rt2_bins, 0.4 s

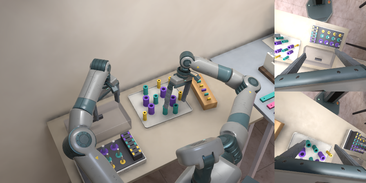R 478 -437 142, -1 34 -94, 16 93 33, 128. L 610 -79 327, 0 0 -100, 0 100 0, 128. Base. Camera -198 573 1550, 46 -49 -74, -76 -65 -4

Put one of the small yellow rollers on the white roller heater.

0 160 159 129 117 129 140 0 128 128 128 128 128 128 0 128 128 128
